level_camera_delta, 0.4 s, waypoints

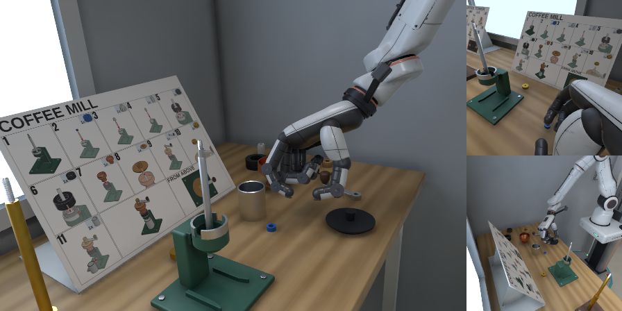R 99 319 603, -19 87 -46, -93 0 38, 17, tips 24 39 154, 25 93 156, 9 62 106, -14 57 94, -31 56 85. Base. Camera 1168, -3 35 94, 100 8 0

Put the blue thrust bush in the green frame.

R476492511500551500499t500500500i500500500m500501500r500500500l500500500
